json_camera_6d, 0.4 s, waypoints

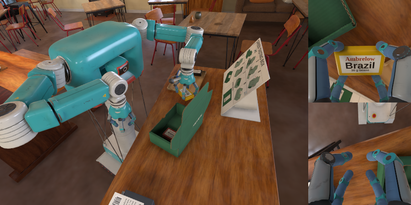R -130 90 732, 1 70 71, 99 -8 7, 39, tips 0 -26 123, 26 0 123, 0 26 123, -27 0 123. L 170 -55 939, 8 73 68, -94 -18 30, 77, tips 0 46 123, 45 0 123, 0 -44 123, -43 0 123. Base. Camera 719, -8 -74 -67
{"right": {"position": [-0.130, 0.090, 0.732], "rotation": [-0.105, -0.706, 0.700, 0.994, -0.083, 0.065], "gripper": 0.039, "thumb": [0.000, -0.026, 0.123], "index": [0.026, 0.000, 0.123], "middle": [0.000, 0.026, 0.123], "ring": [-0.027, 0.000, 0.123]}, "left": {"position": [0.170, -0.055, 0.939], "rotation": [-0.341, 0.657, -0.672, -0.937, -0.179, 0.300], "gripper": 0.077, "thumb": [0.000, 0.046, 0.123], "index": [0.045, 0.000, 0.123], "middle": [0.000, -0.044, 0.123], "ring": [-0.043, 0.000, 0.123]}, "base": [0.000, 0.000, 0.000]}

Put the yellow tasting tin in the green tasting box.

{"right": {"position": [-0.130, 0.090, 0.732], "rotation": [-0.105, -0.707, 0.700, 0.994, -0.083, 0.065], "gripper": 0.039, "thumb": [0.000, -0.026, 0.123], "index": [0.026, 0.000, 0.123], "middle": [0.000, 0.026, 0.123], "ring": [-0.027, 0.000, 0.123]}, "left": {"position": [0.145, 0.003, 0.875], "rotation": [-0.044, 0.680, -0.732, -0.996, 0.029, 0.087], "gripper": 0.062, "thumb": [0.000, 0.035, 0.121], "index": [0.023, 0.005, 0.119], "middle": [0.003, -0.027, 0.121], "ring": [-0.029, 0.005, 0.121]}, "base": [0.000, 0.000, 0.000]}
